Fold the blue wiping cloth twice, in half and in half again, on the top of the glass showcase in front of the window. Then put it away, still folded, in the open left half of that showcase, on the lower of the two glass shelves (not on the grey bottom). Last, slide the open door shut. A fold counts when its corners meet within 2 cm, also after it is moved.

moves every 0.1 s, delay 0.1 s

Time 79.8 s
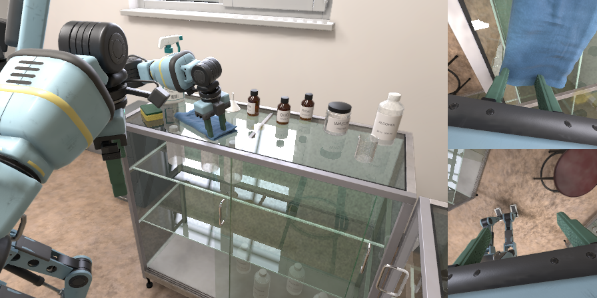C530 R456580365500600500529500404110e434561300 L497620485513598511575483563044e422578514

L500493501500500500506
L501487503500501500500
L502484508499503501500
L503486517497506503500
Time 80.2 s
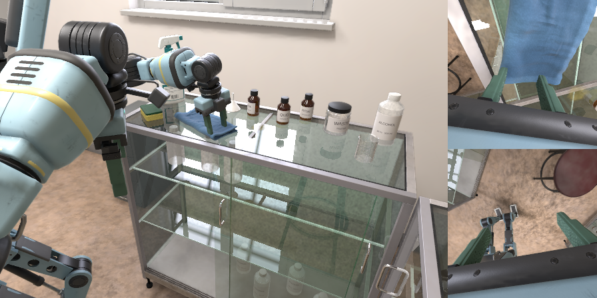C530 R456580365500600500529500404110e434561300 L497615486513599510577483562050e421575514

L504490525496508504500
L505493530495510505500
L506495529495510505500
L505496522496508503500
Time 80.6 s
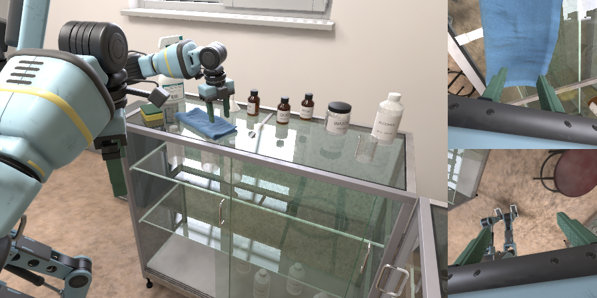C530 R456580365500600500529500404110e434561300 L499611498507600501586494551050e422574513

L503498514498505502500
L501499507499503501500
hold
hold
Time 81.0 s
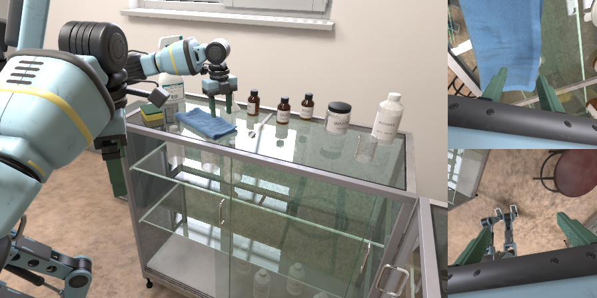C530 R456580365500600500529500404110e434561300 L500611502505600498588496547050e422574511

hold
L496500506501501500500
L490500514502503500500
L481500523504505501500
L475499530505507501500
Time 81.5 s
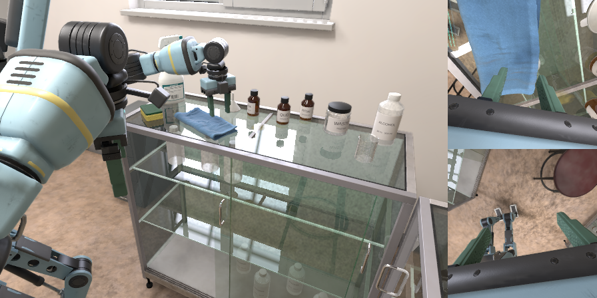C530 R456580365500600500529500404110e434561300 L497610506505600501590495544050e419574519

L472499535506508501500
L472499536506508501500
L472499535506508502500
L473499533506508502500
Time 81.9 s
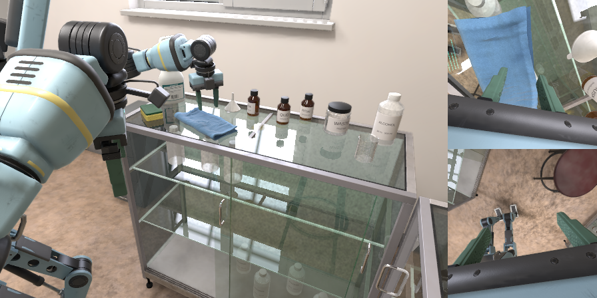C530 R456580365500600500529500404110e434561300 L484610521504599509594493532050e408576535

L480500525504506501500
L487500516503504501500
L494500508
L498500502
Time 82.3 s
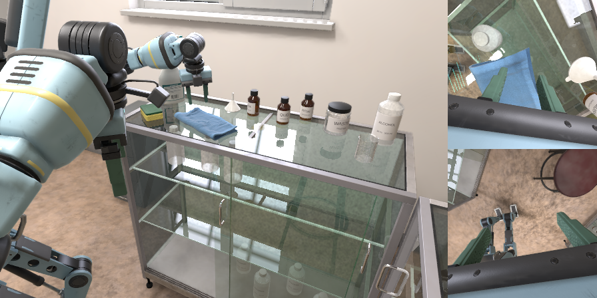C530 R456580365500600500529500404110e434561300 L476610531504599515597493524050e402576541

hold
hold
L501502500500496500481
L501504500500493500500
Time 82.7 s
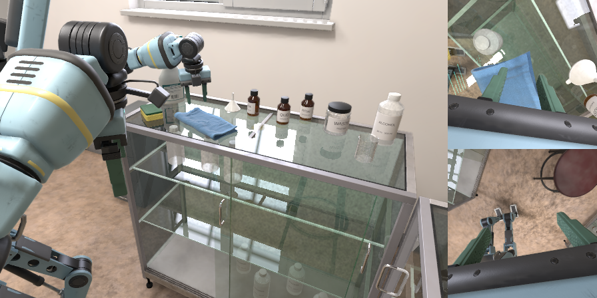C530 R456580365500600500529500404110e434561300 L476610531503599515596493526043e402577541

L501506501500489501500
L502507501499485501500
L502508500499484501500
L502508500500484501500
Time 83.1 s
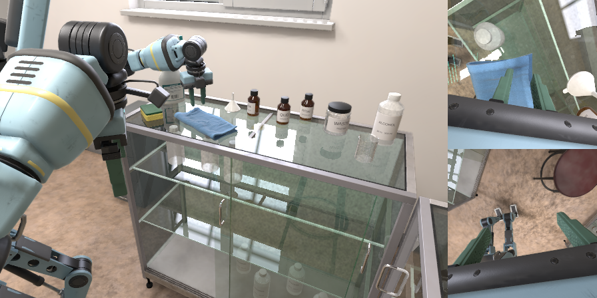C530 R456580365500600500529500404110e434561300 L477613532499599515589494545031e404578539

L502509501500484501500
L501510501500486500500
L501512501500490500500
L501512501500494500500
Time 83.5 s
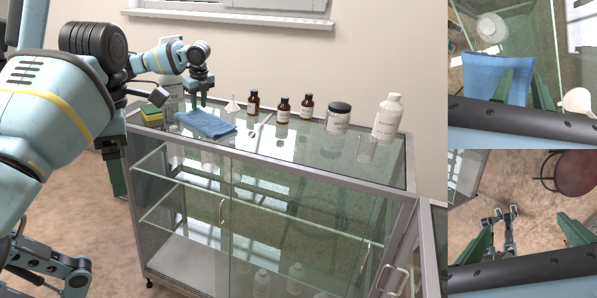C530 R456580365500600500529500404110e434561300 L478618532495599514578495563031e406580538

L500511500
L500508500
L500504500
hold
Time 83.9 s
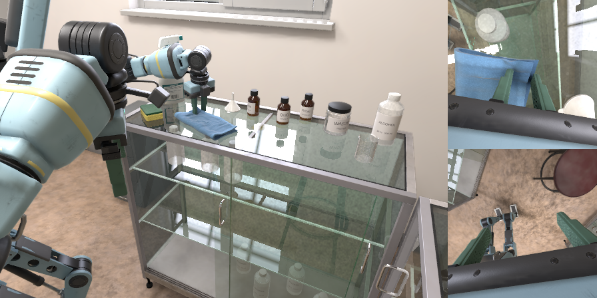C530 R456580365500600500529500404110e434561300 L478621532495599514576495564031e406582538

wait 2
L499502500501500499492
L498501499502500497500
L497501498502500497492
L497502497501501497500e493498507
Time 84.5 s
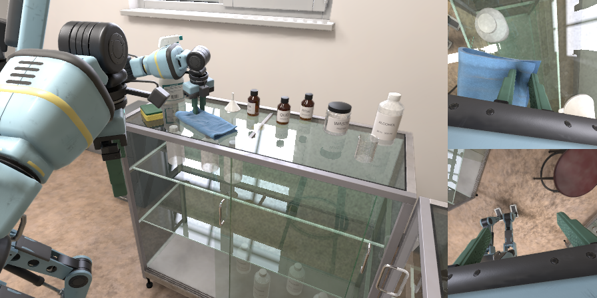C530 R456580365500600500529500404110e434561300 L477621532497599516576492564016e404582540

L497501497500501497493
L496500497500500497500
L497500498501500497495
L498501499501500498500
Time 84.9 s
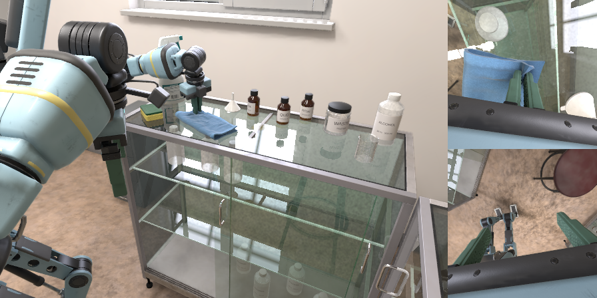C530 R456580365500600500529500404110e434561300 L476620530502599516576488564004e401582542

L498501498
L499500499500500499500
hold
L500501500
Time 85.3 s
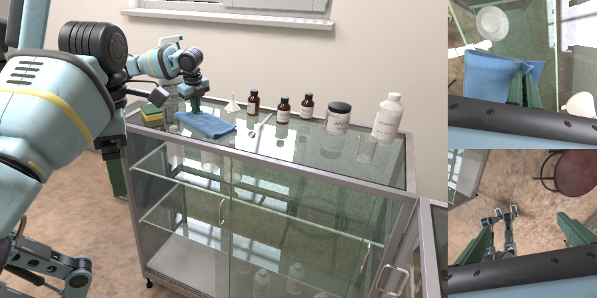C530 R456580365500600500529500404110e434561300 L475620530504598517576486564004e401582543

hold
hold
L500497501
L500494501
L501493500
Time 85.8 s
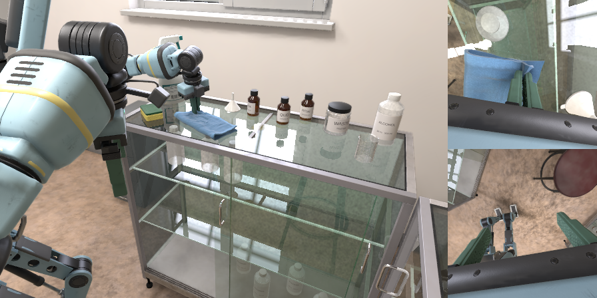C530 R456580365500600500529500404110e434561300 L475619530504598517576486564004e401582543

L501493500
hold
L500498500
hold
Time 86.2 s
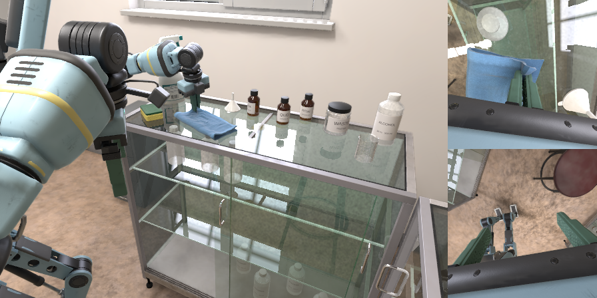C530 R456580365500600500529500404110e434561300 L475617530504598517576486564004e401581543

hold
L500496499500500499500
L500491498
L501484495501500498500
L502479493501501497500
